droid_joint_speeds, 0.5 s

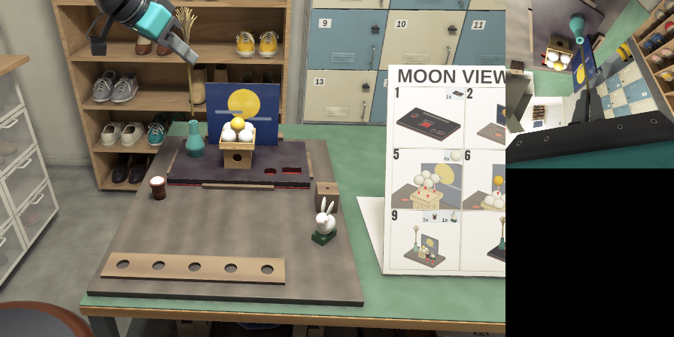R joints -55 -20 111 3 45 -4, 363 453 231, 37 60 -71, -85 53 0, 5. Camera 729 -166 433, -31 79 -53, 93 36 0

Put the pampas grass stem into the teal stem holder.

[0.00, 0.00, 0.04, 0.00, -0.04, 0.00, 0.96]
